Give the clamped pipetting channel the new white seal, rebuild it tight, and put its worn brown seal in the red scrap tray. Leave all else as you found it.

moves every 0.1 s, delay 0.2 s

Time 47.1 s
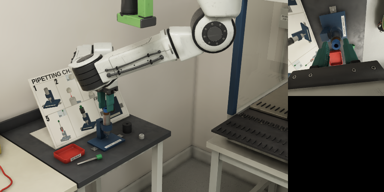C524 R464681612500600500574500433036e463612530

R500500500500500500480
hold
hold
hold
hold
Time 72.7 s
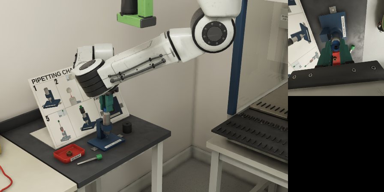C524 R464682613500600500574500433021e465616530

hold
R500500500500500500513
hold
hold
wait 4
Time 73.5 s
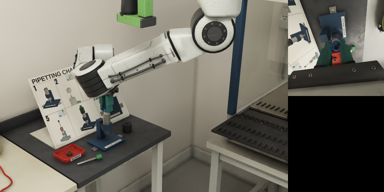C524 R464682613500600500574500433028e465616530

hold
R500495500
R500486500e496491499
R504484505e496490505
R512491515e500495515
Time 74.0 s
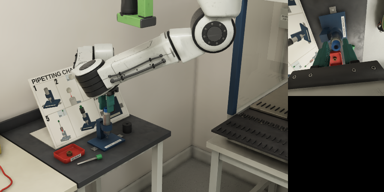C524 R464681613500600500574500433034e465616530

R521504526500500500524e506502526
R526515533e512506534
R528525536e517510538
R528532535e521513538
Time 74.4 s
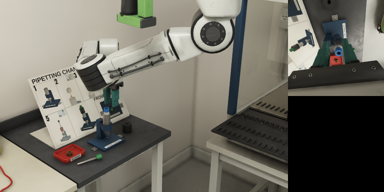C524 R470679620500600500574500433034e465614536

R524537530e522514533
R519540524e522515527
R513536516e518513519
R506528508
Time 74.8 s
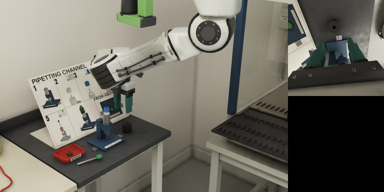C524 R481693634500600500574500433058e473619551

R502517502
hold
hold
hold
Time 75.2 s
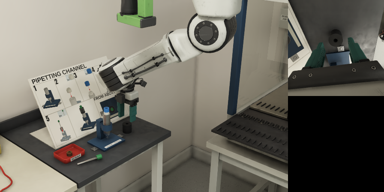C524 R483704637500600500574500433058e479623557

R499507500
R499515500500500500493
R500521500
R501522500
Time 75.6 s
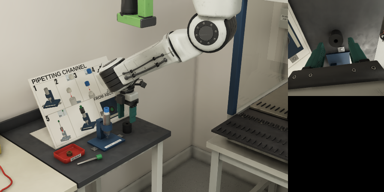C524 R483706637500600500574500433058e480624557

R501519501
R500514500
R500507500
hold
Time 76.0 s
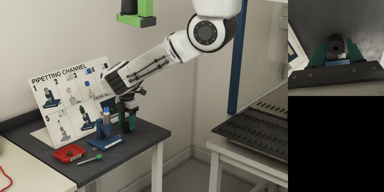C524 R483714637500600500574500433051e483627559

hold
R500499500500500500480
hold
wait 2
R500500500
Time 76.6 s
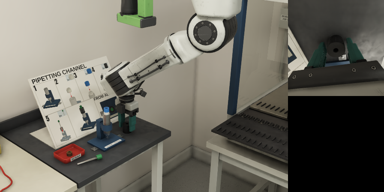C524 R483715637500600500574500433051e484628559

hold
hold
hold
R500488500500499500500
R500475499500497500500e488490494
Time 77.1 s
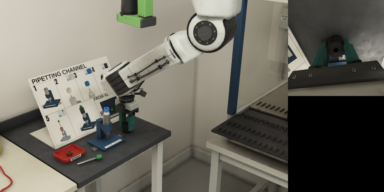C524 R483715637500600500574500433039e484628560

R498460498500493500500e483485490
R496452494500488500500e480484487
R492447490500483500500e479483483
R489448485499480499500e480484480
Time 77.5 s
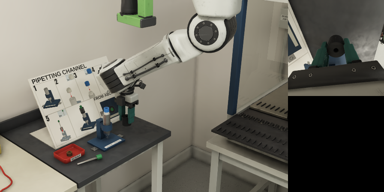C524 R483704637500600500579501439039e480624557

R484450480499479499500e481486477
R480454475500479500500e481487473
R477460469500480500500e483489468
R474466466499481500500e485491467
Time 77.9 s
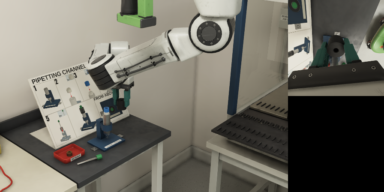C524 R477682630500600500593500464039e471618549

R475478467499484499500e489495468
R477490471500488500500e493499471
R485502481500493500500
R493510491499496500500
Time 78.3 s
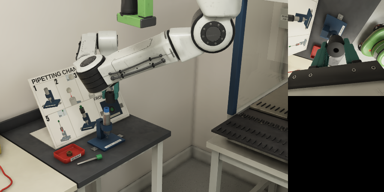C524 R467670616500600500599500488039e465614535

R499509498
R500504499500500500500
hold
hold
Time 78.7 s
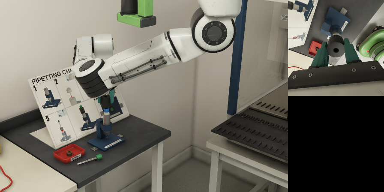C524 R464673613500600500600500494039e465616530

hold
R500509500
R500518501
R501520501
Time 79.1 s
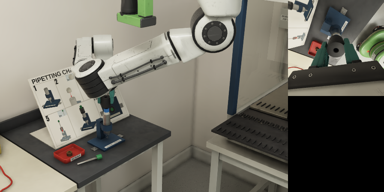C524 R464673612500600500600500493039e465616530

R500515500
R500510500
R500506500
R500503500
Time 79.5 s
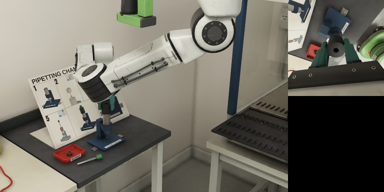C524 R464681613500600500600500493039e467620530

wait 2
R501501500
hold
R501501500500500500490
hold
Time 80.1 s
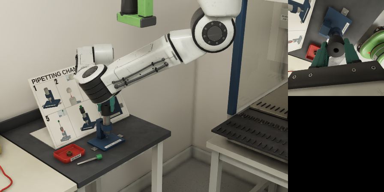C524 R464682612500600500600500493039e467621530

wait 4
R501501500500523500500e495492500
R500501500500546500500
R500501500500557500500e493486501
R500501500500558500500
R500501500500558500500e494486502
